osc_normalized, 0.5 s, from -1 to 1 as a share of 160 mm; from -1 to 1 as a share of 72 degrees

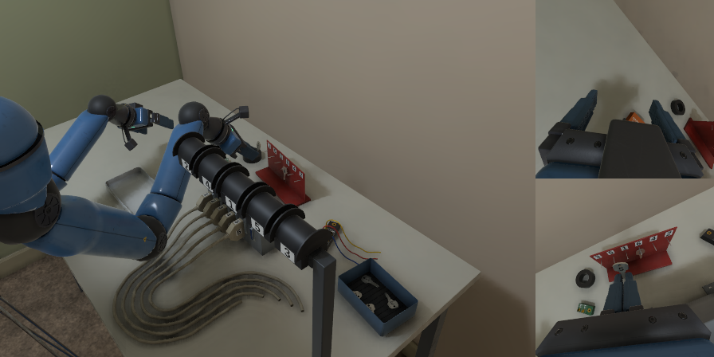R 715 -211 137, 56 -34 -75, -60 -79 -9, 6. L 741 146 120, 74 -8 -67, 19 -93 31, 94. Camera -180 -774 887, 68 39 -62, 46 -88 -5

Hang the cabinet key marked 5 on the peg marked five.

[0.047, 0.098, -0.031, -0.028, 0.029, 0.103, 0.99, 0.000, 0.000, 0.000, 0.000, 0.000, 0.000, -1.00]
